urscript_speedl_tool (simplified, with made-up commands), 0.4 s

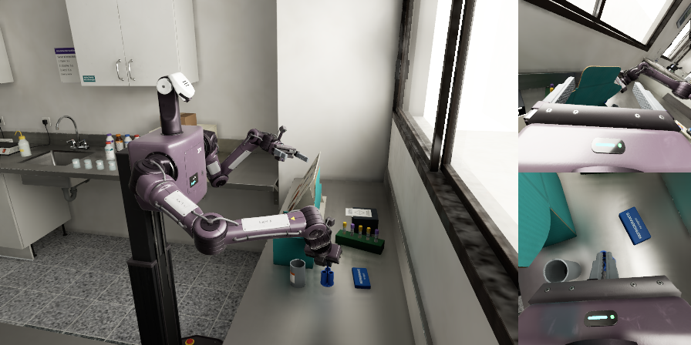R 216 725 1074, 28 81 51, 88 -1 -47, 5. L 138 460 1441, 53 9 -84, -79 -31 -53, 110. Base. Camera 837, -1 34 94, 100 3 0

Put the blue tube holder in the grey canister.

right: speedl(in_tool([-0.029, -0.093, -0.198, -0.40, 0.01, 0.55]), a=5)
right: rq_move(254)
left: speedl(in_tool([0.000, 0.004, 0.001, 0.00, 0.00, 0.00]), a=5)
left: rq_move(0)
set_base([0.000, 0.000, 0.000])
